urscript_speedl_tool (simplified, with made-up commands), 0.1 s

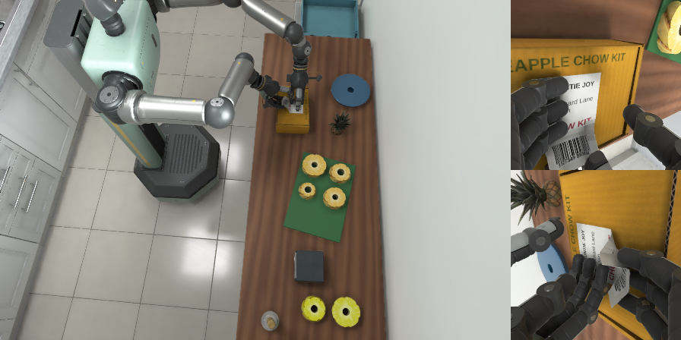R 122 1224 800, 72 69 -4, -69 72 2, 45, tips 0 -27 145, 23 28 146, 0 36 147, -23 26 146. L 170 1234 783, -1 82 -57, -5 -57 -82, 50, tips 0 35 145, 23 -33 147, 0 -33 147, -23 -33 146. Base. Camera 1333, -1 93 36, 100 1 0

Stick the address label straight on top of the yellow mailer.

right: speedl(in_tool([0.012, 0.025, -0.061, -0.22, -0.02, -0.04]), a=5)
right: rq_move(118)
right: set_thumb([0.000, -0.032, 0.001])
right: set_index([0.000, 0.036, 0.002])
right: set_middle([0.000, 0.051, 0.000])
right: set_ring([0.000, 0.034, 0.000])
left: speedl(in_tool([0.000, 0.000, 0.000, 0.00, 0.00, 0.00]), a=5)
left: rq_move(151)
left: set_thumb([0.000, 0.000, 0.000])
left: set_index([0.000, 0.000, 0.000])
left: set_middle([0.000, 0.000, 0.000])
left: set_ring([0.000, 0.000, 0.000])
set_base([0.000, 0.000, 0.00])
